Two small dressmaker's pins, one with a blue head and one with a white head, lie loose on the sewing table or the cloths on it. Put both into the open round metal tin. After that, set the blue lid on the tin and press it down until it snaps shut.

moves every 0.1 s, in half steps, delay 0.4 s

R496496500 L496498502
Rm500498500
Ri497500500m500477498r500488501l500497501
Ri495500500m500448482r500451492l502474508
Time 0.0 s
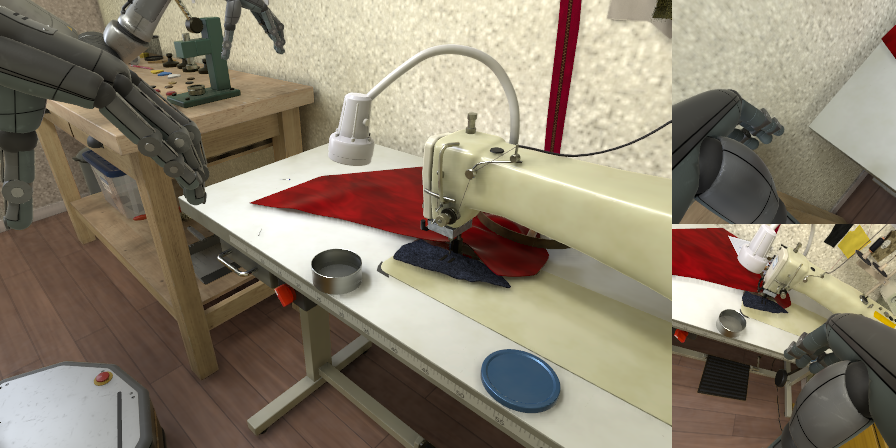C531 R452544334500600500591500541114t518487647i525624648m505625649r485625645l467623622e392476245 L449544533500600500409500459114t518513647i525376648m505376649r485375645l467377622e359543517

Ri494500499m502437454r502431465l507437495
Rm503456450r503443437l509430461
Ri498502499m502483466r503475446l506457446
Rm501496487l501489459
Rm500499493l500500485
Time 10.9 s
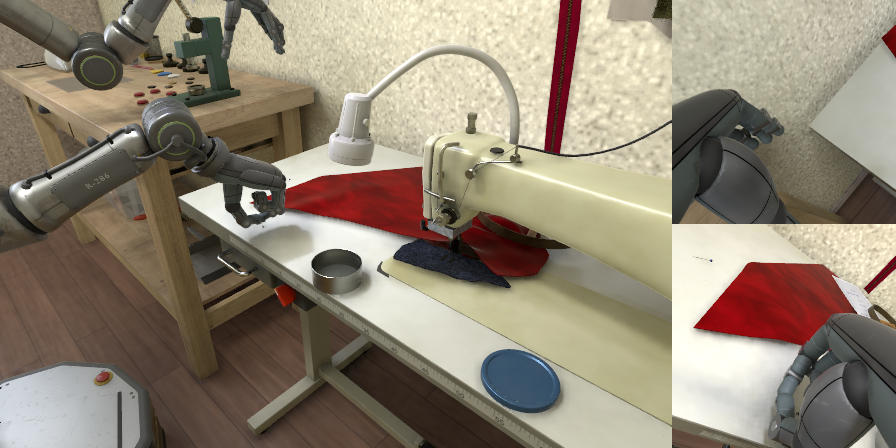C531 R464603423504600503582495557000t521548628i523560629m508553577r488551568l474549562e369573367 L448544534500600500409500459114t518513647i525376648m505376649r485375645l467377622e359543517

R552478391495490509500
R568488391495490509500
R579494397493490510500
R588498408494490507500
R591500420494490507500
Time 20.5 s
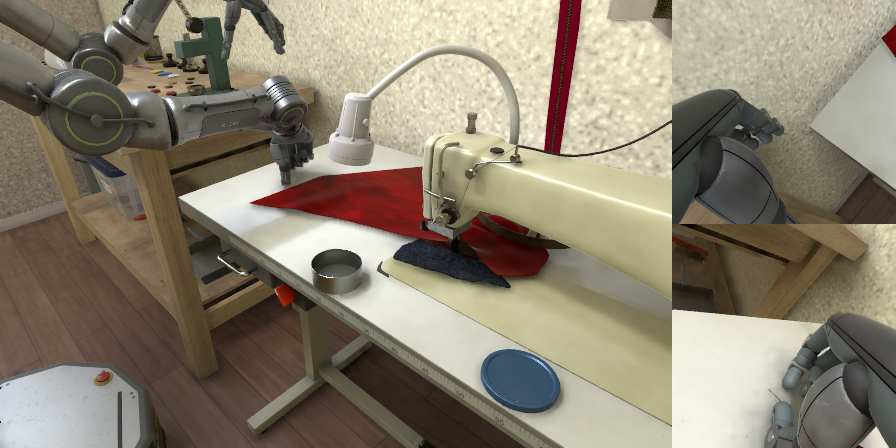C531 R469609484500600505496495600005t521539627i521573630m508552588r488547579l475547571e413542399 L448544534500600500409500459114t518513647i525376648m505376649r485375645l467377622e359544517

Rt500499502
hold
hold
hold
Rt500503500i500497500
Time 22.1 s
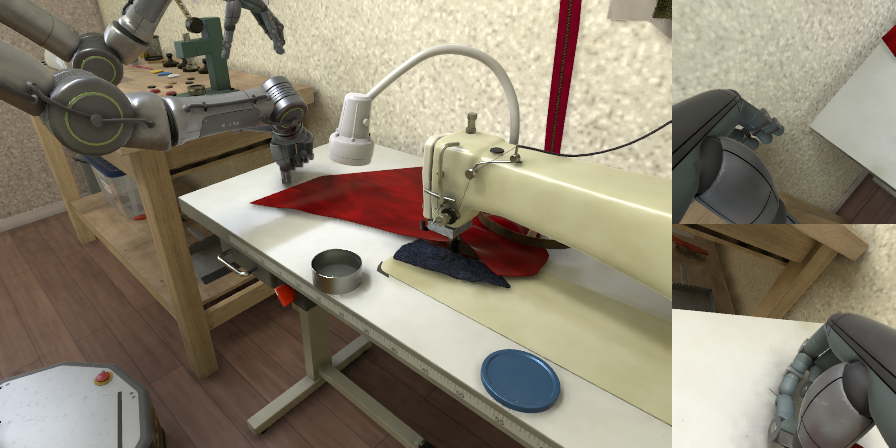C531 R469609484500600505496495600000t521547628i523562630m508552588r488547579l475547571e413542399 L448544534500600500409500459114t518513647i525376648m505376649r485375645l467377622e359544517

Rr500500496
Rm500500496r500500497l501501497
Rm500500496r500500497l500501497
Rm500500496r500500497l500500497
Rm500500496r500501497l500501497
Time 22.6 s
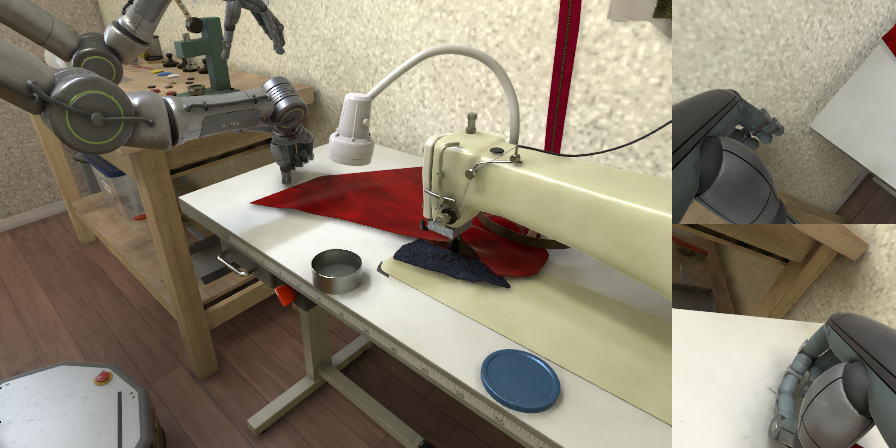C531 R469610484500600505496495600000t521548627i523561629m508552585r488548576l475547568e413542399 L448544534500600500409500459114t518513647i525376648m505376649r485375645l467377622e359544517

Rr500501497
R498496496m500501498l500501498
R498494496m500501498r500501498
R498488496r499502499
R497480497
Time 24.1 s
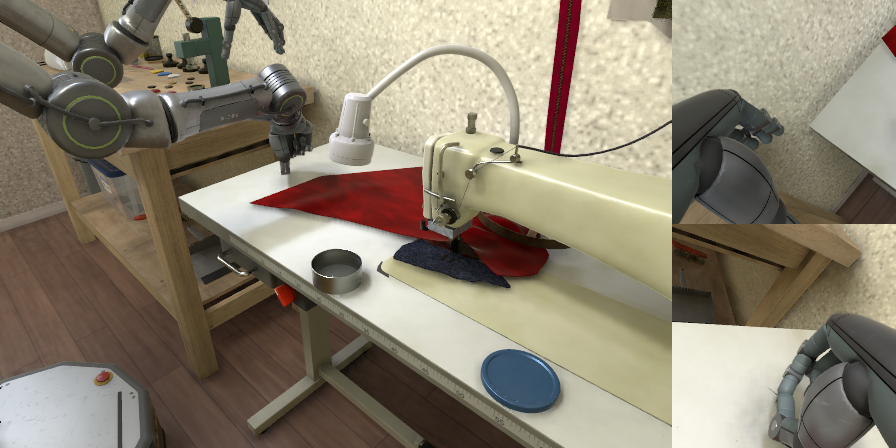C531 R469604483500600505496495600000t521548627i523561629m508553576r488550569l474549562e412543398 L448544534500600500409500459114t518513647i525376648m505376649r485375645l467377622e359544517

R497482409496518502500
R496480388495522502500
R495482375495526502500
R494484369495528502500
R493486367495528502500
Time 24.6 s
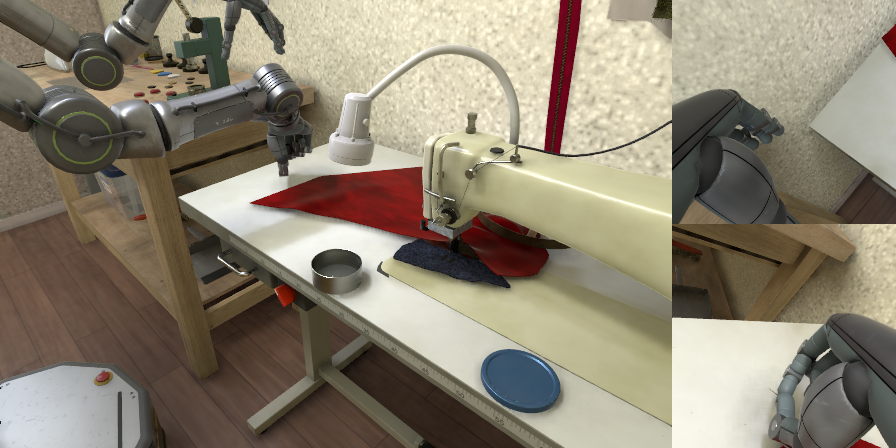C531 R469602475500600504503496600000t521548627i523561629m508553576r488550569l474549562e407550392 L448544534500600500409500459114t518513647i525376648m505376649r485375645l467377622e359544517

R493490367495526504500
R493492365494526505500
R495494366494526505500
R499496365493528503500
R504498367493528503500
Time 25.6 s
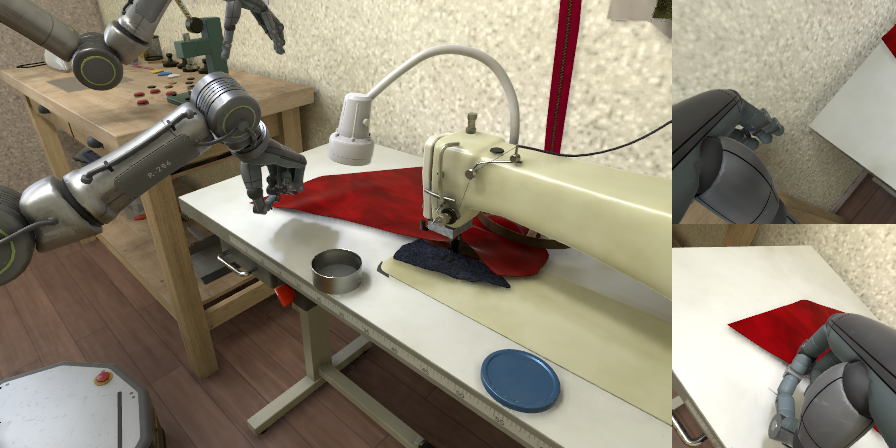C531 R468598420497600498541503591000t521548627i523561629m508553576r488550569l474549562e394568355 L448544534500600500409500459114t518513647i525376648m505376649r485375645l467377622e359543517

R575500399495526502500
R586500413494526501500
R584502432496522500500
R574502450496520500500
R557502466497514499500
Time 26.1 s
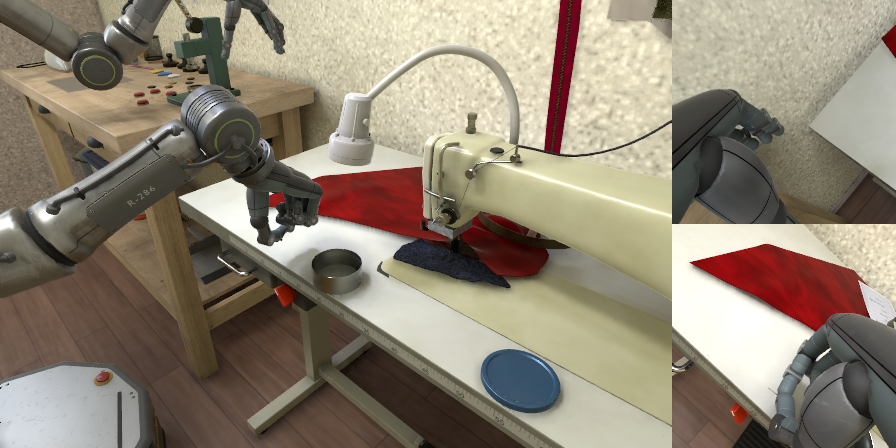C531 R479598395494600495558508581000t521548627i523561629m508553576r488550569l474549562e400565334 L449544533500600500409500459114t518513647i525376648m505376649r485375645l467377622e359543517

R539500478497510499500
R521498488
hold
hold
hold
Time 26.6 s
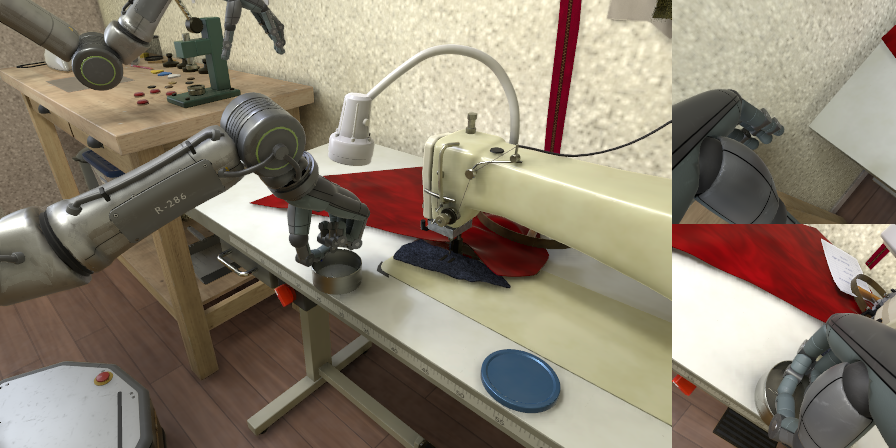C531 R494599384492599493568510572000t521548627i523561629m508553576r488550569l474549562e410559328 L449544533500600500409500459114t518513647i525376648m505376649r485375645l467377622e359544517

hold
hold
hold
R497500503
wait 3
R500504500
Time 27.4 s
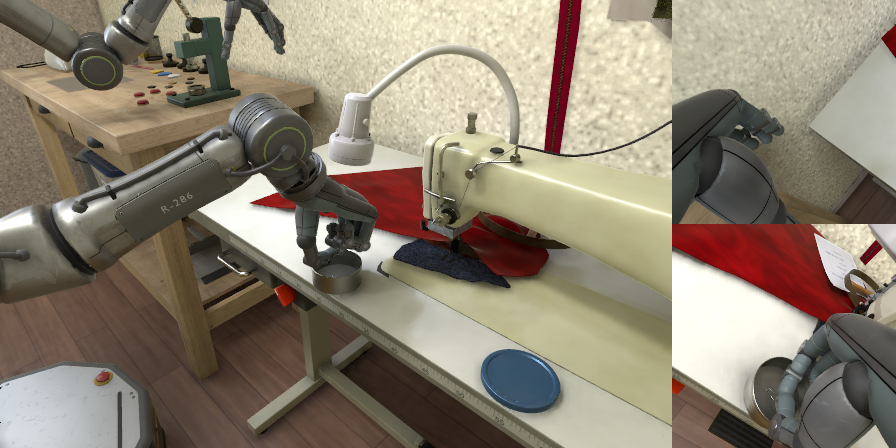C531 R495599384493599493569510572000t521548627i523561629m508553576r488550569l474549562e410558328 L449544533500600500409500459114t518513647i525376648m505376649r485375645l467377622e359544517

R502508499t500502499i500498499
R502508499t500501500i500499500
R500504500t500499500i500501500
R498500501500500500500
Rt500498500i500502500
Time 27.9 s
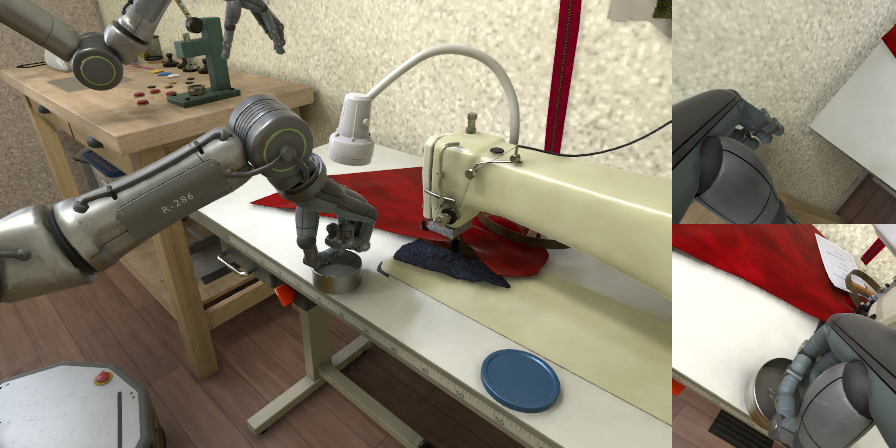C531 R495600384493599493569510572000t521548627i523561629m508553576r488550569l474549562e410559328 L449544533500600500409500459114t518513647i525376648m505376649r485375645l467377622e359543517

Rt500496500i499506500m500499504r500498503l500499503
Rt500493500i499509500m500500507r501497504l501497504
Rt500495500m500499508r501497504l501497504
Ri499504501m500500506r500498504l501498503
Rm500500505r500500502
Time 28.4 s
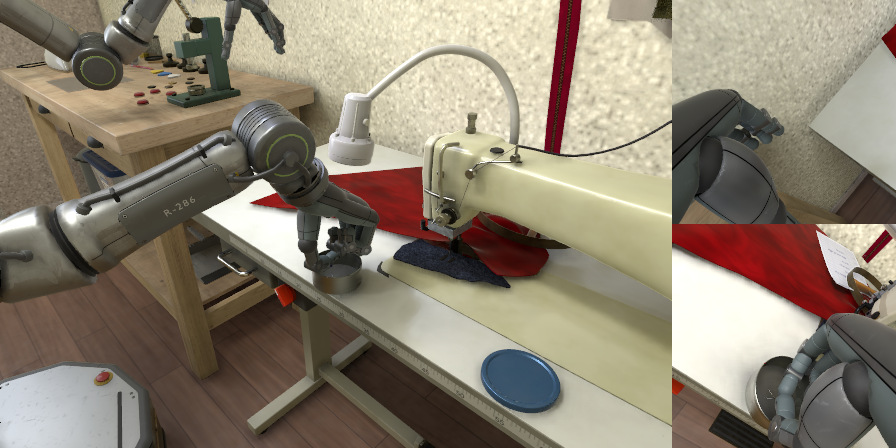C531 R496601384493599493569510572000t521546628i523564629m508552577r488550569l474548563e410559329 L449544533500600500409500459114t518513647i525376648m505376649r485375645l467377622e359543517

Rr500500502l501500502
Rr500500502
Rr500500502l500501502
Rr500501502
hold
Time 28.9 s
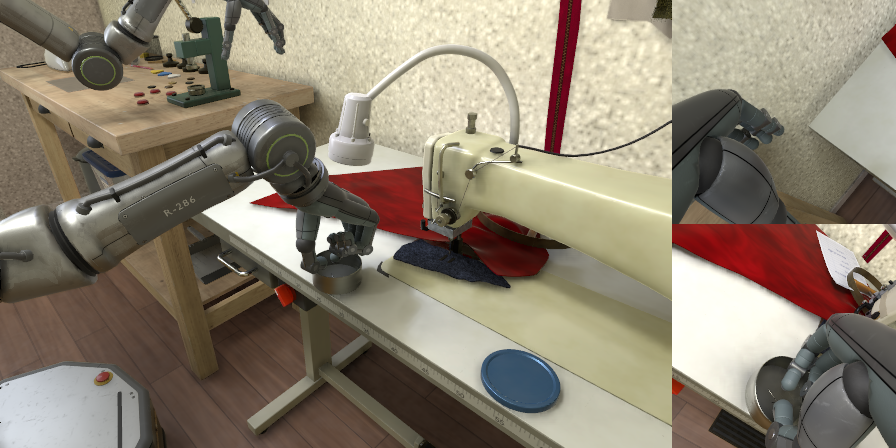C531 R496601384493599493569510572003t521540628i521571630m508552588r489547575l475545568e410559329 L449544533500600500409500459114t518513647i525376648m505376649r485375645l467377622e359544517

Rr500501502l500501501
hold
R504494494500504500500
R512488484500510500500
R527482468501522497500
R544476452500532496500
R556474438500540496500
R565472430500544496500
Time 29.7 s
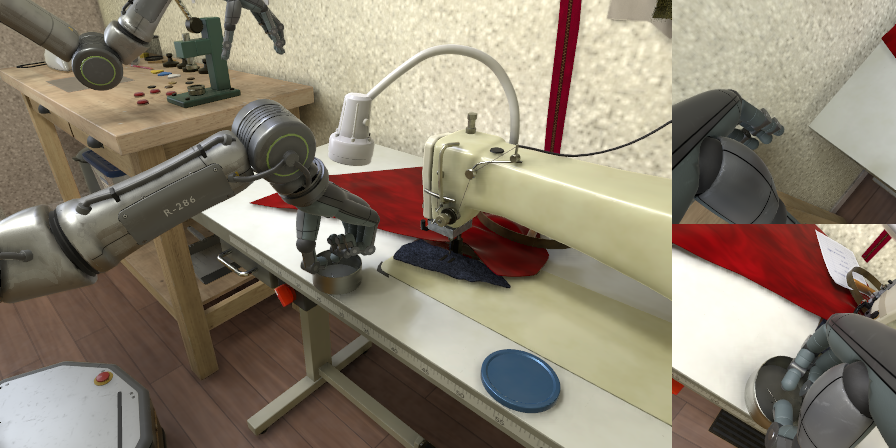C531 R497600383492599493571511569003t521540628i521571630m508552588r489548579l475547571e411558328 L449544533500600500409500459114t518513647i525376648m505376649r485375645l467377622e359544517

R567476429500546496500
R571480429499548494500
R572486431499548494500
R572490431501546493500
R573496433499546494500
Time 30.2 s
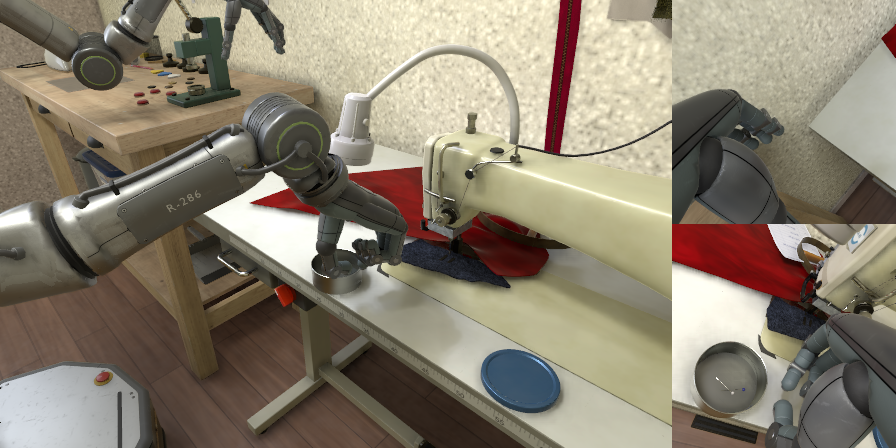C531 R508596371493600495587508548003t521540628i521571630m508552588r489548579l475547571e415553322 L449544533500600500409500459114t518513647i525376648m505376649r485375645l467377622e359544517

R575500432499546494500
R573504433499548494500
R576506434499546494500
R573508433499546494500
R574510434499546494500
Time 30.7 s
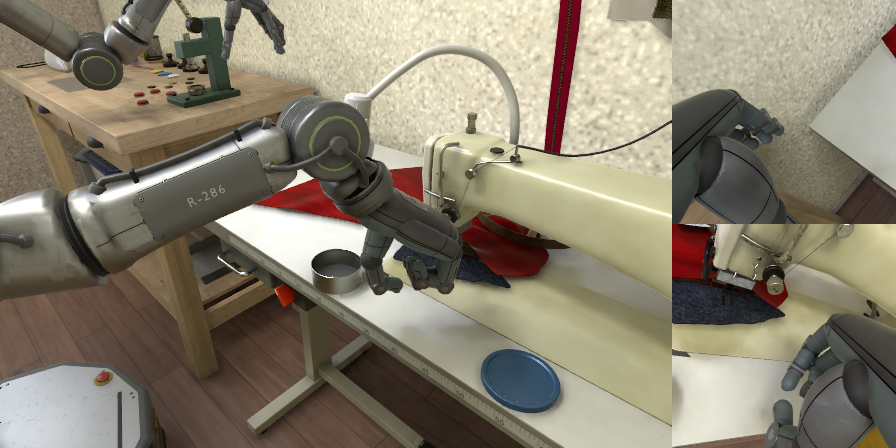C531 R524595357495600498599505516003t521540628i521571630m508552588r489548579l475547571e423547320 L449544533500600500409500459114t518513647i525376648m505376649r485375645l467377622e359544517

R569512439499546494500
R564514443499542494500
R553512452498536495500
R539508465498526495500
R523504479498518496500
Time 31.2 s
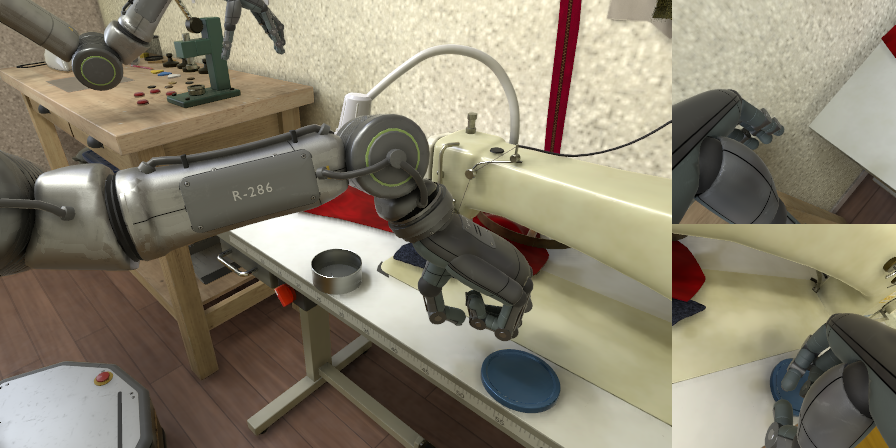C531 R541597343498600500598502482003t521540628i521571630m508552588r489548579l475547571e433539324 L449544533500600500409500459114t518513647i525376648m505376649r485375645l467377622e359544517

hold
hold
hold
hold
hold
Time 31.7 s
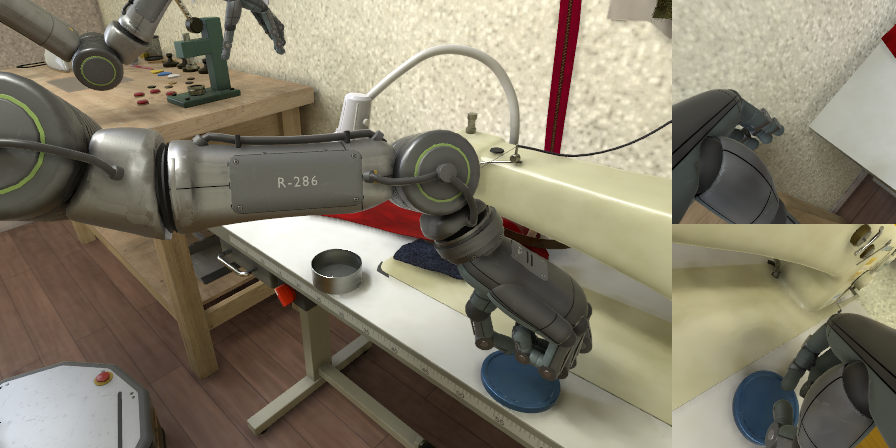C531 R550599335500600500593500464003t521540628i521571630m508552588r489548579l474547571e440531330 L449544533500600500409500459114t518513647i525376648m505376649r485375645l467377622e359544517

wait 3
Rt500499502i500501502m500500501
Rt500492509i498512512m499500511
Rt500477519i501531519m497516541
Rt499459518i505544514m498548555
Rt500458509i505537504m499562544
Rt498473500i506519499m502548517
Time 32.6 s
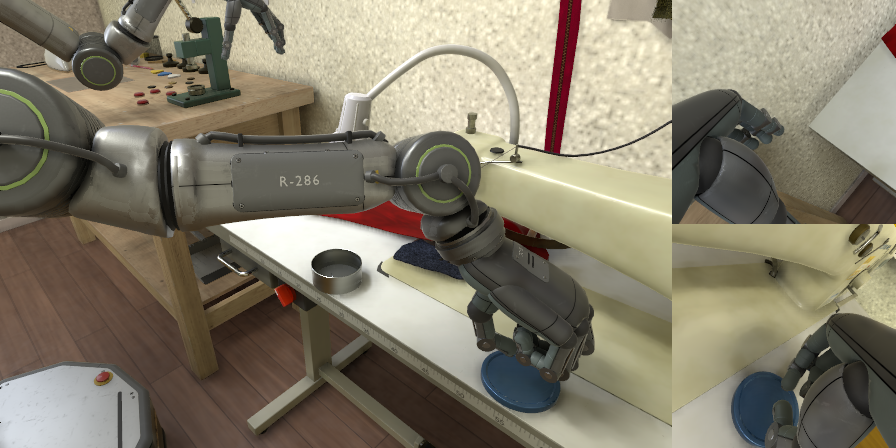C531 R550599335501600500593499464008t521538631i521575635m507551592r489548579l475547571e440532330 L449544533500600500409500459114t518513647i525376648m505376649r485375645l467377622e359544517

Rt498488498i504506499m503529502
R496494500
hold
Rm500502500
R496498502t500503501i500497501m500495500
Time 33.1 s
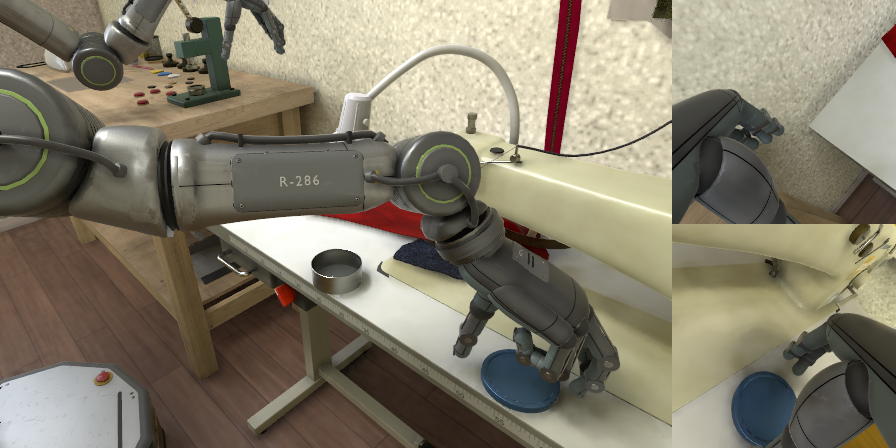C531 R550599335501600500593499464114t519489647i528624649m507618649r489548579l475547571e440532330 L449544533500600500409500459114t518513647i525376648m505376649r485375645l467377622e359544517

R496500502499500498500t500506501i500493501m500491500
R498504501t500509500i500490500m500489500
R498506501t499510500i500490499m500495500
R498506501t499504499i500498499m500495500
R499504503t500503500i500498500
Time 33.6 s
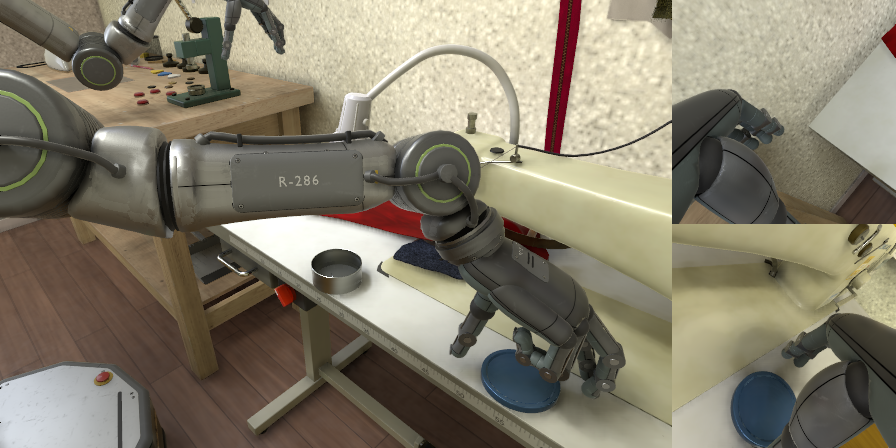C531 R550600335501600500593499464111t518491648i528620650m508619649r489548579l475547571e440532330 L449544533500600500409500459114t518513647i525376648m505376649r485375645l467377622e359544517

R498504501t500504500i500497500m500497500r499500499
R498506501t500502500i500498500
R497508499
R496508502499498498500
R496510500
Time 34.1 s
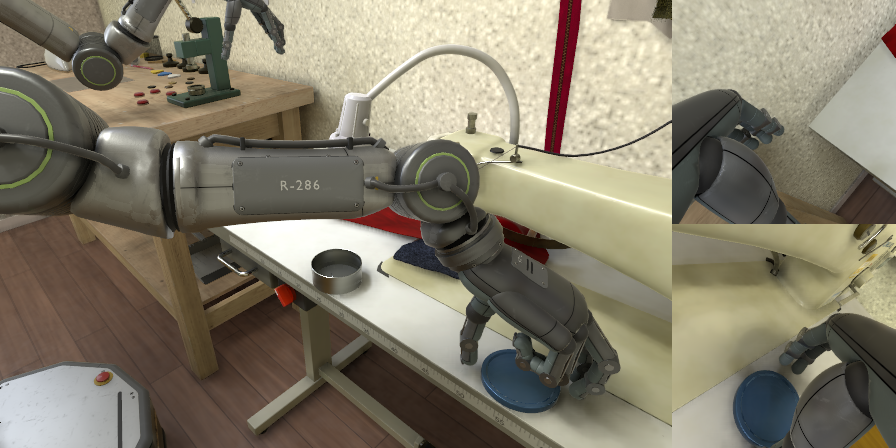C531 R550601335501600499593499464092t518501648i528610649m508611649r488548579l474547571e440531331 L449544533500600500409500459114t518513647i525376648m505376649r485375645l467377622e359544517

R496510500
R496510500
R496496500
Rt500501501
hold
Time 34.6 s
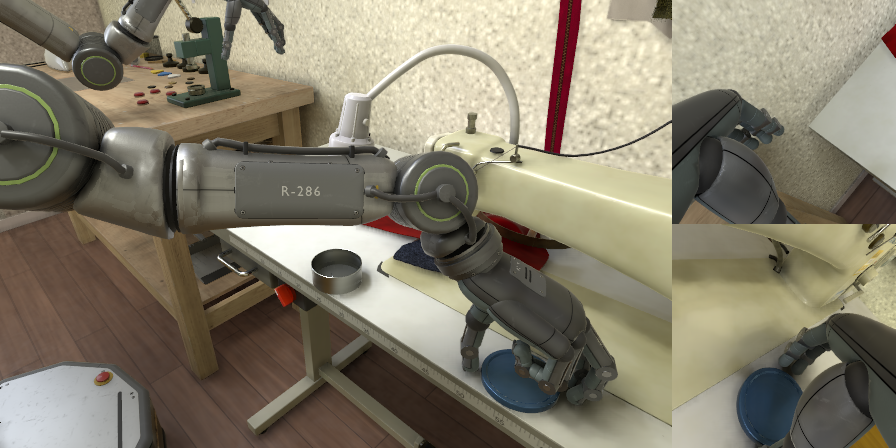C531 R550604335502600499594498465092t518501648i528610649m508610649r488548578l474547571e441531332 L449544533500600500409500459114t518513647i525376648m505376649r485375645l467377622e359544517

R496496500
hold
hold
hold
R496502502
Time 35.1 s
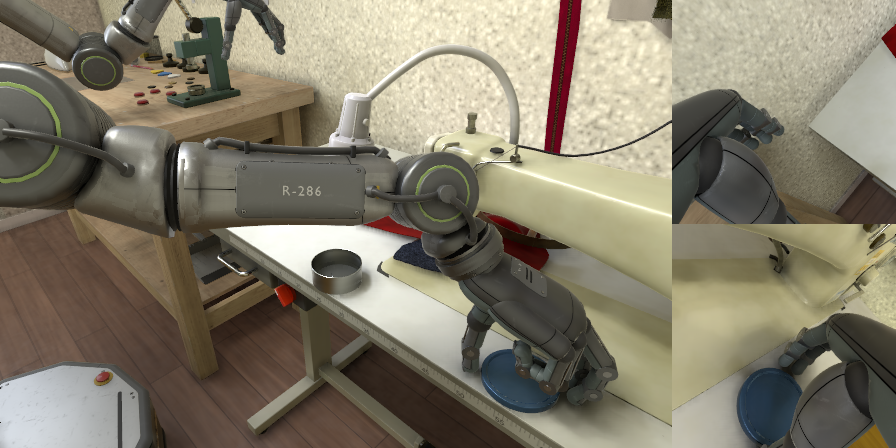C531 R550604335501600499594499465091t518501648i528610649m508610649r488548578l474547571e441531332 L449544533500600500409500459114t518513647i525376648m505376649r485375645l467377622e359544517

R496504500
R496506500
R496508500i500496500m500497500
Rt500504499i500492500m500494500
Rt500508499i500490500m500491500
Rt500512500i500490500m500489500
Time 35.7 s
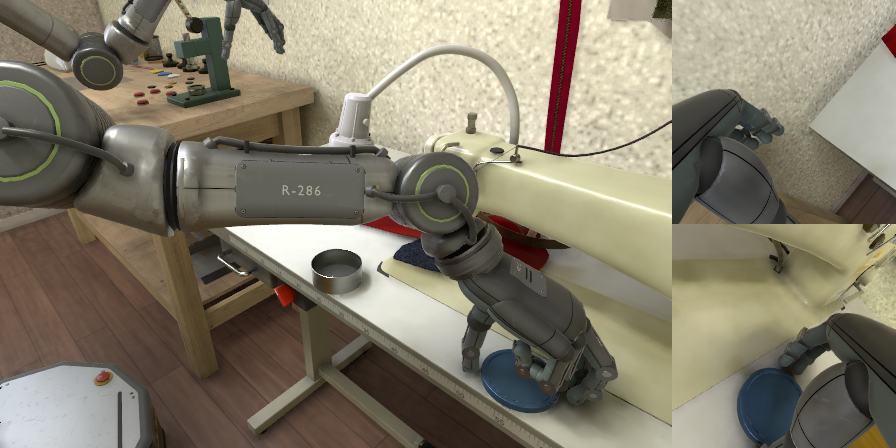C531 R550604335501600499594498465091t518501648i528610649m508610649r488548578l474547571e441531333 L449544533500600500409500459114t518513647i525376648m505376649r485375645l467377622e359544517

Rt501515500i500494500m500489500
Rt501507501i500498500m500502500
Rt501511501i499496500m500502500r500500497l501500498
R495508498t501516501i499493500m500499500l501500497
Rm500497500r500500496
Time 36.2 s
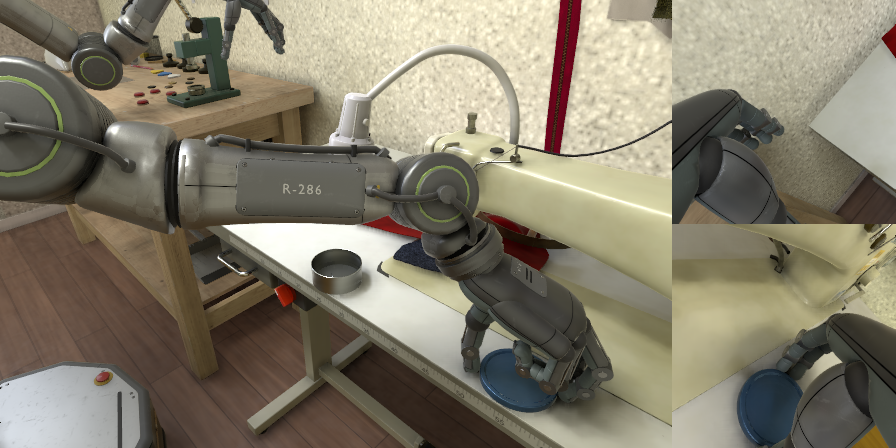C531 R550604336501600499594498465080t517503647i529601649m508601649r488548578l474547571e441530333 L448544533500600500409500459114t518513647i525376648m505376649r485375645l467377622e359544517

Rt502516500i499492500m500496500r500500497l501501497
Rr500500497l501501497
Rr500501497l501501497
Rr500501497l500500497
hold
R497498499500500500500r500501497l500500497
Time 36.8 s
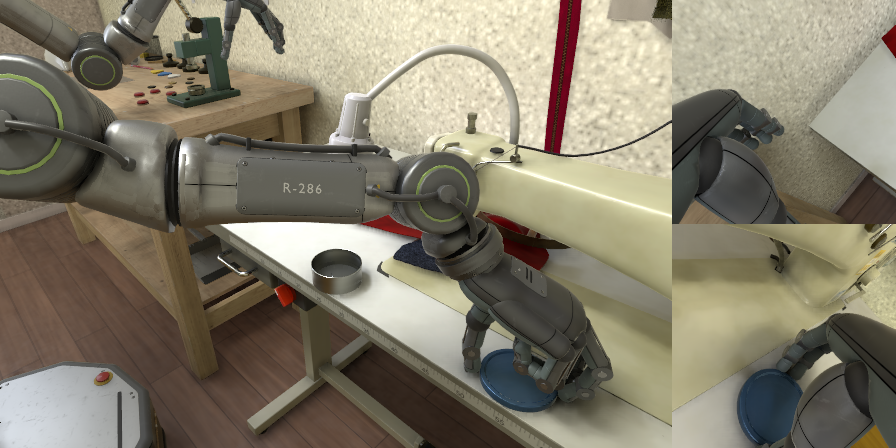C531 R550604336501600500594499465080t517504648i528601649m508602649r488548574l475548566e442530333 L448544534500600500409500459114t518513647i525376648m505376649r485375645l467377622e359544517

hold
R495498498499502498500
R493490499t501515500i499491500r500501498l500501499
R493482499
R496480500
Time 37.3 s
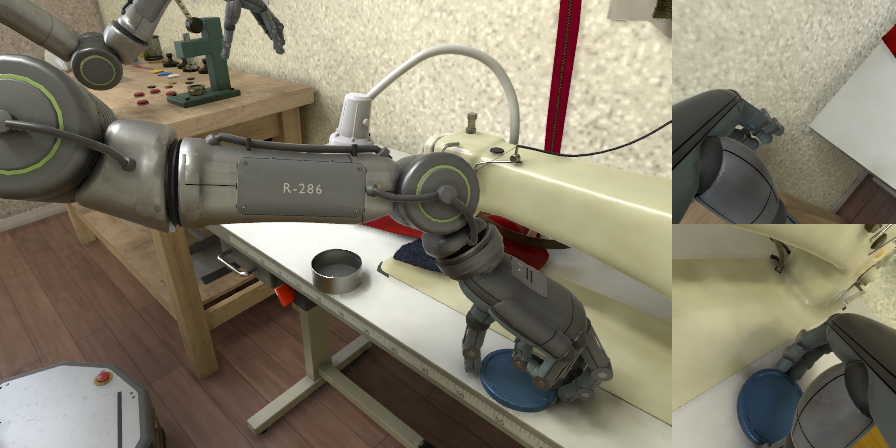C531 R550604336501600500594499465079t517504648i528601649m508602649r488549569l474548562e442530333 L448544533500600500409500459114t518513647i525376648m505376649r485375645l467377622e359544517

R496482502m500496500r499502499l500501500
hold
R496494502
hold
hold
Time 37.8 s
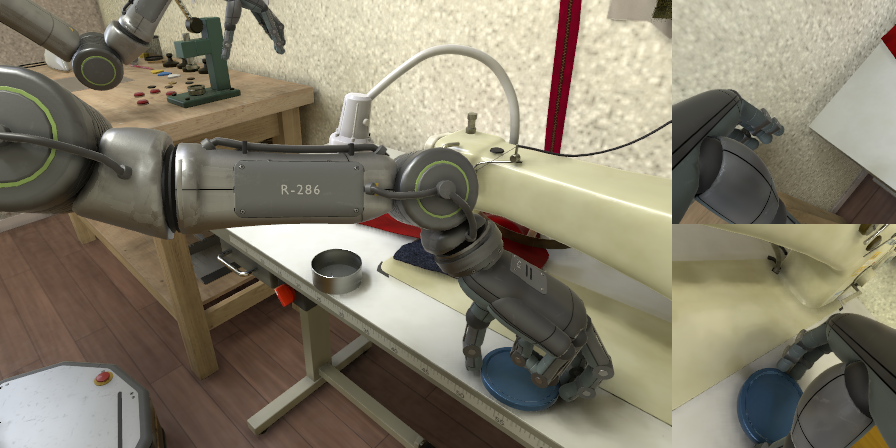C531 R550602335502600499593498464079t518505648i528602649m508602649r488550567l474549561e440532331 L449544533500600500409500459114t518513647i525376648m505376649r485375645l467377622e359544517

hold
R489490509500496500500
R476482520501490497500
R458474534500480496500
R444468547500474496500
R430464560500468496500t500514500m500496499
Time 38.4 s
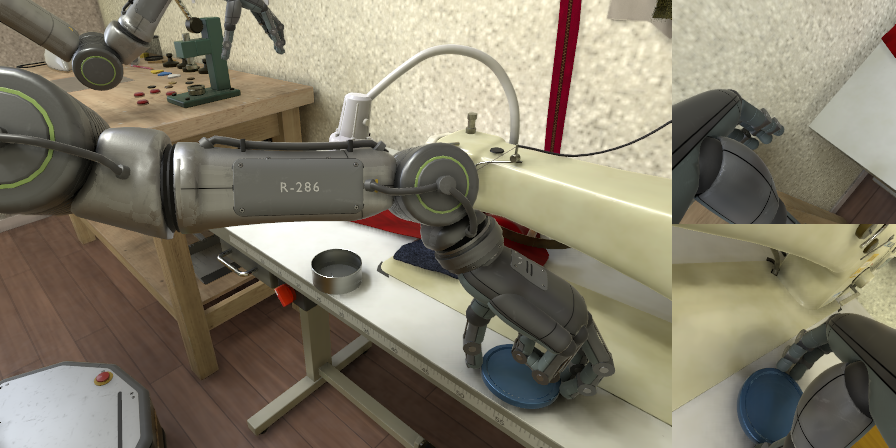C531 R550602335502600499593498465079t518505648i528602649m508602649r488551567l474550561e440532331 L449544533500600500409500459114t518513647i525376648m505376649r485375645l467377622e359544517

R420462571502462495500
R410464577501458493500
R407464581501456493500
R405470582501456493500
R404474584502456495500
